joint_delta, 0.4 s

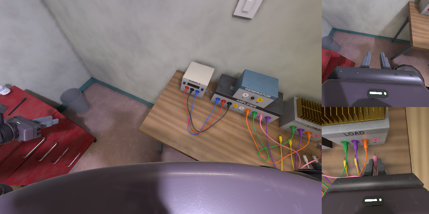R joints 7 101 -88 66 18 19 128, 226 -794 859, 43 -25 -87, -50 -86 -1, 12. L joints 43 119 -84 119 -4 19 75, 383 453 987, 65 -31 -70, -43 -90 0, 27. Torso joints 780. Base. Camera 120 -6 1476, 53 -3 -85, -6 -100 0

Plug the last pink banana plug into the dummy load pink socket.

R508435526412468525485488 L500501499500501500500500 B500500500
